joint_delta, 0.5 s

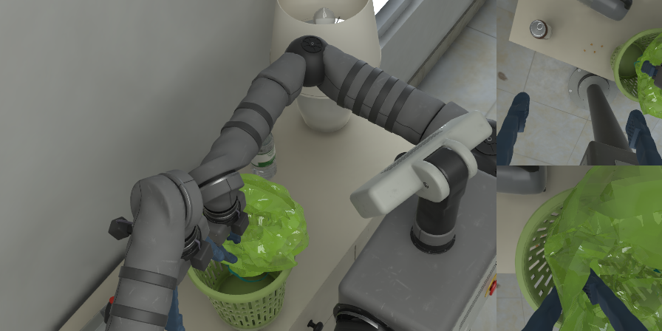R joints 98 5 -85 104 -119 115 -126, 383 88 1046, 1 0 -100, 13 -99 0, 1. L joints 138 60 -88 121 -103 146 -158, 298 264 1270, 0 0 -100, 17 -99 0, 124. Camera -195 639 2400, 40 -44 -80, -82 -57 -9

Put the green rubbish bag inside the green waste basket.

R408517426506433416526499
